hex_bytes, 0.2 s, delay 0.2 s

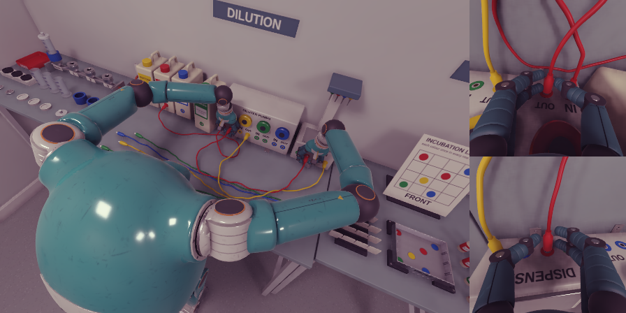R 369 734 620, -4 97 22, -94 -11 32, 21, tips 0 -20 145, 12 19 147, -12 18 146. L 31 732 768, 14 97 20, -92 6 38, 14, tips 0 18 144, 12 -13 147, -12 -14 145. Base. Camera 784, 6 76 64, 100 -8 0

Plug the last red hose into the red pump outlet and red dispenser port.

800800800800800800D6180080080080080C8028008008008098077FF8027E880CE50800800800800800800800800800800800800
